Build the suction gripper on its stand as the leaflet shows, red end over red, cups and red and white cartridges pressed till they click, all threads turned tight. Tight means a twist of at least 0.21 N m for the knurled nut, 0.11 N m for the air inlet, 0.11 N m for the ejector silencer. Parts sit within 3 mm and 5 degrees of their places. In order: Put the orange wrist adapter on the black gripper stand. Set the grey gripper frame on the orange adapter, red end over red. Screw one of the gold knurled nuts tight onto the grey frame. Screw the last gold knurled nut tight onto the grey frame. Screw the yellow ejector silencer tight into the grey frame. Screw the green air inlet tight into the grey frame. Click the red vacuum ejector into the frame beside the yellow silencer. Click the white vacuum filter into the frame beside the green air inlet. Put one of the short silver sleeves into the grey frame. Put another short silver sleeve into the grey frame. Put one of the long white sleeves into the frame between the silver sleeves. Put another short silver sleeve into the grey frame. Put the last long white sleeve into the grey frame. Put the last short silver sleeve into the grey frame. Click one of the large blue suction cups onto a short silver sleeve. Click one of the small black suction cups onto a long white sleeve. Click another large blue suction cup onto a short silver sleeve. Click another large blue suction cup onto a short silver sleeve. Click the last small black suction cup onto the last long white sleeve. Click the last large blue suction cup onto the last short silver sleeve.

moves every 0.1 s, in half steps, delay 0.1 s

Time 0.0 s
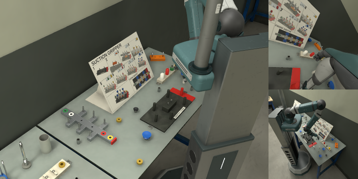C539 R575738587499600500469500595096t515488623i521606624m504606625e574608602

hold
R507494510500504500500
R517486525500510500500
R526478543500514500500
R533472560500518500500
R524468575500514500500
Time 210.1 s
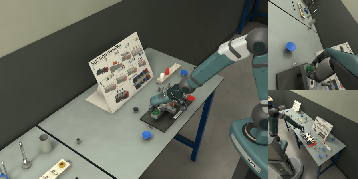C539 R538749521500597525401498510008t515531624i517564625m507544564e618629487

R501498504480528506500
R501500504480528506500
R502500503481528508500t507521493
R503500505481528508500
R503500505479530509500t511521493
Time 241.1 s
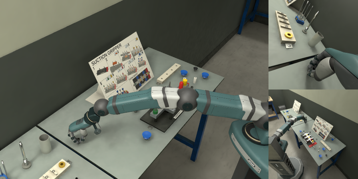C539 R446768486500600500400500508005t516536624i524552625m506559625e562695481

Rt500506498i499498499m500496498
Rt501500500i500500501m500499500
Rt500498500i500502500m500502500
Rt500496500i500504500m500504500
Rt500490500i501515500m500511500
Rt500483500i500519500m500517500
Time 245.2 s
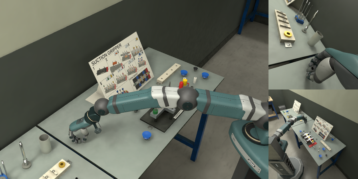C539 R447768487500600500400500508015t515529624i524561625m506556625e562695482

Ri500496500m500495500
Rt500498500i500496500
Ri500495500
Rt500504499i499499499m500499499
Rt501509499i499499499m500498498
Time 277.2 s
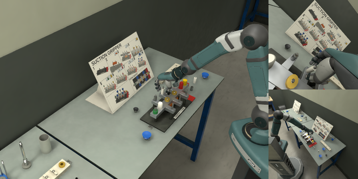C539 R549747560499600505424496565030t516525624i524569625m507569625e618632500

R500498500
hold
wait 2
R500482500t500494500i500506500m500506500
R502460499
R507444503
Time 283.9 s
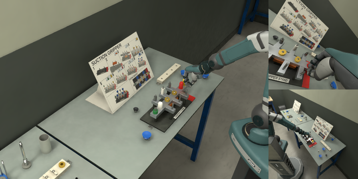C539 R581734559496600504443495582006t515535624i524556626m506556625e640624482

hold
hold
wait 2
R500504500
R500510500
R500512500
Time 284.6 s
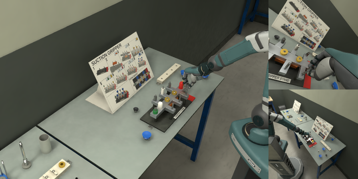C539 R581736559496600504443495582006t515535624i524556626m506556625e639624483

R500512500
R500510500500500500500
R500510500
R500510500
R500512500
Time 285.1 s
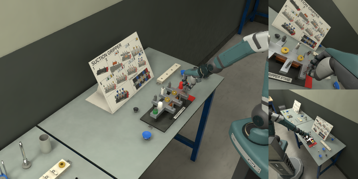C539 R581739559496600503443495582006t515535624i524556626m506556625e638624485

R500512500
R500510500
R500510500
R500512500
R500512500
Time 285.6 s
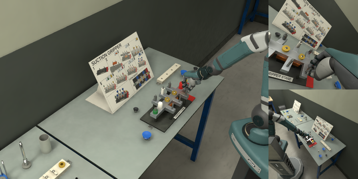C539 R581742559496600503443495582006t515535624i524556626m506556625e636625488

R500510500
R500510500
R500512500
R500512500
R500512500
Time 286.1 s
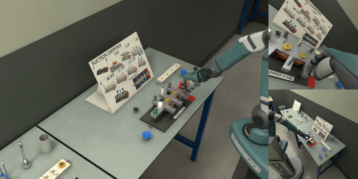C539 R581745559496600503443495582006t515535624i524556626m506556625e634626490

R500510500
R500510500
Rt501515495i498490496m500494498
hold
hold
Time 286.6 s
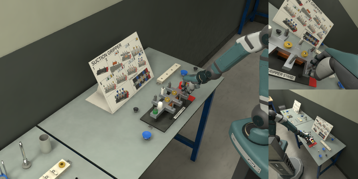C539 R580748559496600503443495582006t515535624i524556626m506556625e633626492

Rt501507498i499495498m500497498
Rt501500500i500501500m500499499
Rt501498500i500503500m500502499
Rt501496500i500505500m500504500
Rt500490500i501512500m500511500
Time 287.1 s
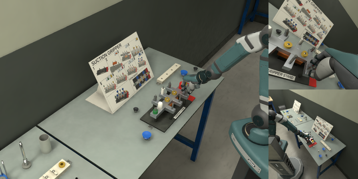C539 R581748559496600503443495582009t515534624i524558626m506557625e633626492

Rt500489500i499513500m500513500
Rt500494500i499508500m500509500
Ri499502500m500503500
hold
hold
hold
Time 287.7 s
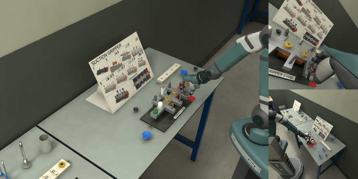C539 R581748559496600503443495582030t515524624i524569626m506569625e633626492

hold
R500498500
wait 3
R500480500t500494500i500506500m500506500
R501460502
R507446514500504500500
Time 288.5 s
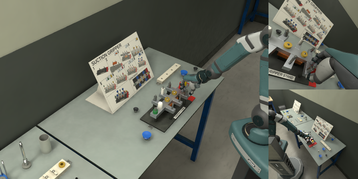C539 R580746559496600503443495582031t515524624i524570626m506570625e634626491

R514444532499508498500
R524454558499514498500m500501500
R534468580499518498500
R539486591499520498500
R542500595499518498500
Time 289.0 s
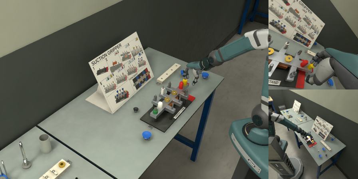C539 R585733570497600503451496587041t515519624i524575626m506575625e638625488

R543514594499518498500
R543524594499516498500
R544534591499514498500
R542544585499514498500
R538550578500512500500
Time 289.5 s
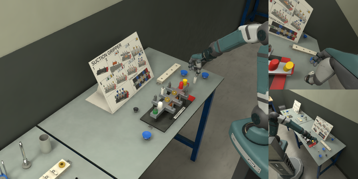C539 R596738595499600501465499594042t515519624i524575626m506575625e634630505

R533554572502510499500
R529552558502506499500
R522546543502504499500
R515536526500504500500
R509526513
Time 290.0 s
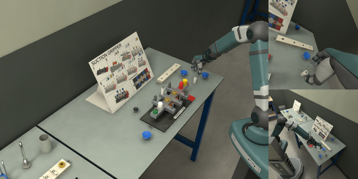C539 R603751612500600500473500596042t515519624i524575626m506575625e632639522

R505514504
hold
hold
hold
R500516500t500505500i500494500m500495500
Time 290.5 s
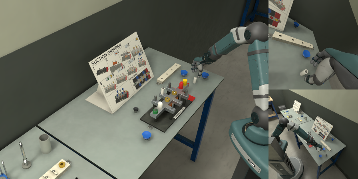C539 R605754614500600500474500597042t515519624i524575626m506575625e632641525

R498530501
R498538501t500505500i500494500m500495500
R500540500t500504500i500494500m500495500
R502538499t500504500i500494500m500495500
R500530500t500504500i500494500m500495500
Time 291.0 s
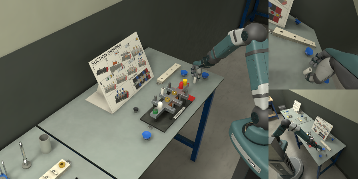C539 R604762614500600500474500597030t515524624i524568626m506570625e631645529

R500518500t500504500i500494500m500495500
R500512500t500504500i500494500m500495500
Rt500505500i500494500m500495500
Rt500505500i500494500m500495500
Rt500505500i500494500m500495500
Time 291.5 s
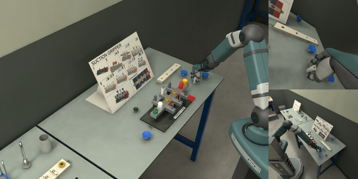C539 R604767614500600500474500597016t515530624i524559626m506562625e630647532

Rt500505500i500493500m500495500
Rt500501500i500498499m500495500
Rt500504499i499496498m500499499
Rt501510497i499495498m500497498
Rt502517494i498493497m500495496
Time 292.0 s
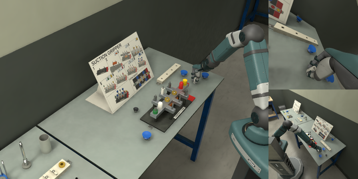C539 R604767614500600500474500597009t515532625i524554626m506557626e630647532

R499496498t502518494i498492497m499493497
R498480494i497491497m499492497
R494462487500498500500t502515495
R484450470500496500500i498490496
R476440453500492500500
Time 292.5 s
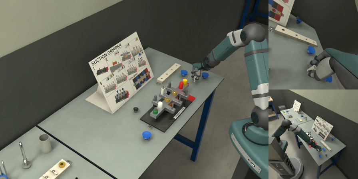C539 R604763612500600500474500596006t515535624i524554626m506557625e631645529

R469436439500490500500
R465434430501488502500
R461436423501488502500
R458440420500486500500
R454446417500484500500
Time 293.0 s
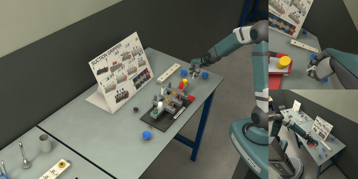C539 R596746596499600502465498594005t515535624i525553625m506557625e632632510

R452450414500484500500
R453456411498482501500
R451460408498480501500
R449466406498478501500
R448474405499478503500
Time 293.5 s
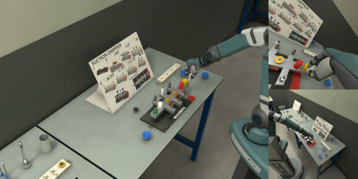C539 R584733573499600502450497587005t515535624i525553625m506557625e637625489

R448484405499476503500
R450492411498476501500
R456502423498480501500
R463510438498484501500
R475518459498488501500
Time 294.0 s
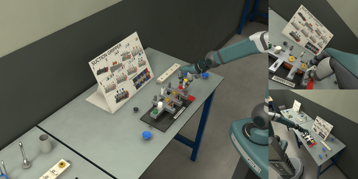C539 R573729550497600503433496575005t515535624i525553625m506557625e643624478

R486520478
R492514488
hold
hold
hold
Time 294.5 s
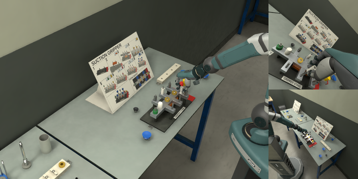C539 R569732544497600502430496571005t515535624i525553625m506557625e642624478

hold
R500504500
R501510502
R501512502
R500512500
R500510500
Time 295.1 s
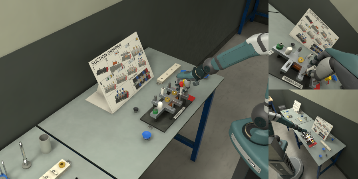C539 R569734544497600502430496571005t515535624i525553625m506557625e641624479

R500510500
R502512499t503516495m500492496
R502512499
R500512500
R500512500
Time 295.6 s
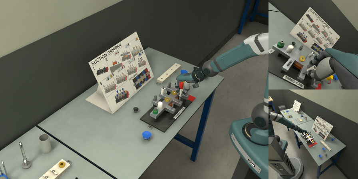C539 R569737544497600502430496571005t515534624i525553625m506556625e639624481

R500512500
R500510500
R500510500
R500512500
R500512500
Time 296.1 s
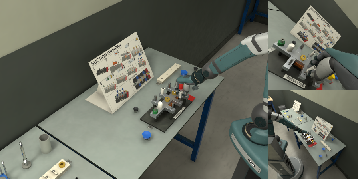C539 R569740544497600502430496571005t515534624i525553625m506556625e637624483

R500510500
R500510500
R500512500
R500512500
R500510500
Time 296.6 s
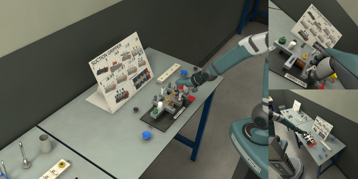C539 R569743544497600502430496571005t515534624i525553625m506556625e635625485

R500510500
R500512500
R500512500
R500510500
R500506500
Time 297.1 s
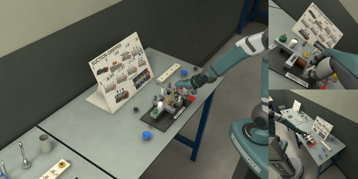C539 R569746544497600502430496571005t515534624i525553625m506556625e633625487

hold
hold
Rt502512496i497493497m500494497
Rt501504499i499498499m500498499
Rt500499500i500501500m500501500
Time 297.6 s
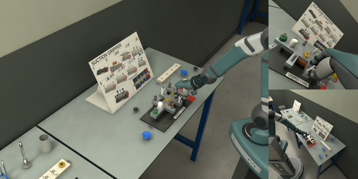C539 R569747544497600502430496571006t515534624i524553626m506557625e632626488

Rt500497500i501503500m500503500
Rt500495500i500505500m500505500
Rt500488500i500516500m500512500
Rt500491500
Rt500496500i499510500m500507500
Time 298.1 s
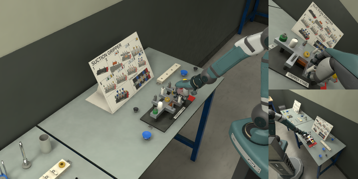C539 R569747544497600502430496571023t515526625i525563626m506565625e632626488

Rt500501500
Ri499500500
hold
Ri500499500
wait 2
R500478500
R500456500
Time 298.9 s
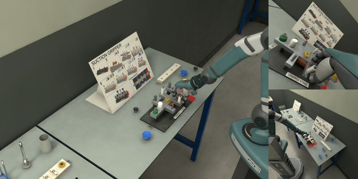C539 R569747544497600502430496571029t515525625i524569626m506569625e632626488

R498436501
R495426503
R493430507
R491442508
R496468505
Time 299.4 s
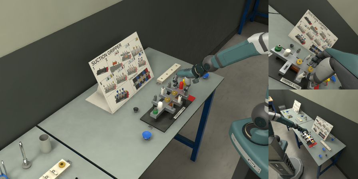C539 R568729545497600502430496571029t515525625i524569626m506569625e642624478

hold
hold
hold
B500500502
B500500506
B500500513
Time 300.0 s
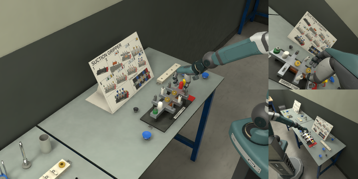C539 R568727545497600502429496571029t515525625i524569626m506569625e644623477

B500500521
R499500498 B500500528
B500500535
B500500541
B500500547
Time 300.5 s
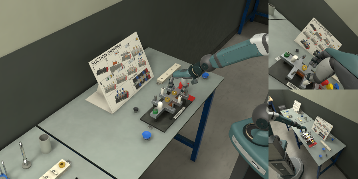C539 R561727535496600501423496563029t515525625i524569626m506569625e644623475

B500500552
B500500558
R499500498 B500500563
B500500567
B500500571
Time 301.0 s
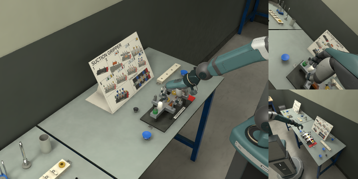C539 R552727513496600501411496545029t515525625i524569626m506569625e645623472

B500500575
B500500577
B500500579
B500500582
B500500583
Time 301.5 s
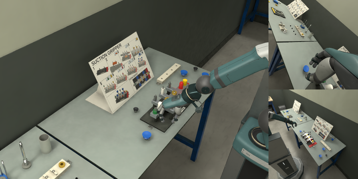C539 R547727480496600499402496517029t515525625i524569626m506569625e648623468

B500500584
B500500583
B500500583
B500500582
B500500580
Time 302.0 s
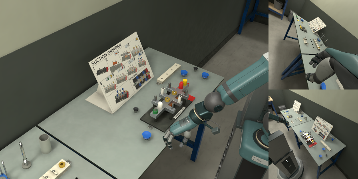C539 R552727444497600498401496485029t515525625i524569626m506569625e652623465

B500500577
B500500574
B500500571
B500500567
B500500562
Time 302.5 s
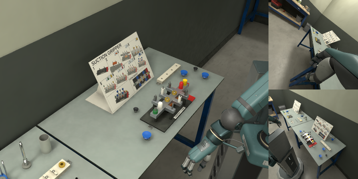C539 R566727415497600497409496458029t515525625i524569626m506569625e656623463

B500500557
B500500552
B500500546
R500500500 B500500539
B500500533
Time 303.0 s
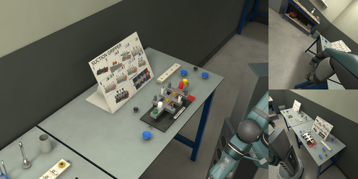C539 R581727398498600497419496441029t515525625i524569626m506569625e660623463

B500500527
R500500500 B500500520
B500500513
R498500501
B499500498
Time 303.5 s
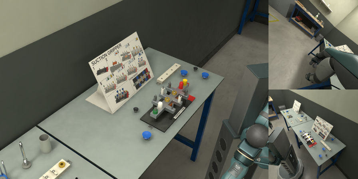C539 R588727392498600497424496435029t515525625i524569626m506569625e661623463

B497500491
B493500483
B490500476
B487500469
B485500463
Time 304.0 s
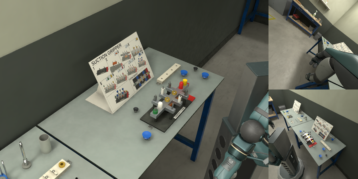C539 R582727400498600497421496439029t515525625i524569626m506569625e660623465

B482501456
R499500503 B479501450
B477501446
B475501441
B473502435
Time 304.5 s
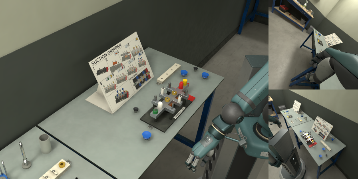C539 R567727426497600497411496454029t515525625i524569626m506569625e656623476

B471502430
B469502428
B468502425
R498500501 B467502421
B466503419
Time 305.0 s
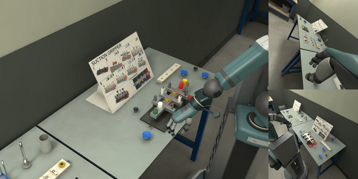C539 R554727470497600498402496481029t515525625i524569626m506569625e653623493

B465503417
R501498502 B465503418
B465503418
B465503418
B465503419
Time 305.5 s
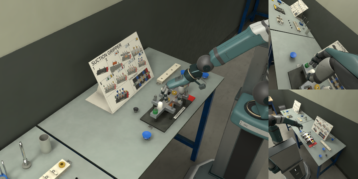C539 R555727523496600500401496513029t515525625i524569626m506569625e656623513

B466503421
B468503424
B469502427
B470502431
B471502432
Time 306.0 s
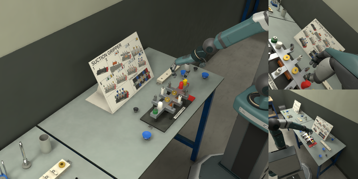C539 R571727570496600501409496541029t515525625i524569626m506569625e665623531

B474502437
B476502443
R499500498 B478502449
B480501455
B483501461
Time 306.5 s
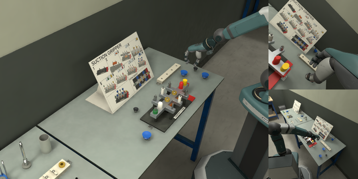C539 R592727601496600501420496560029t515525625i524569626m506569625e675623543

B486501466
B489501472
R500500500 B492501479
B495501486
R499500498
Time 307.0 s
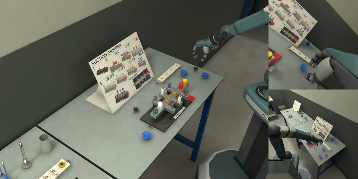C539 R604727614497600502427496568029t515525625i524569626m506569625e682623547

hold
hold
hold
R484494506500498500500 B500500500
R466492513501496502500
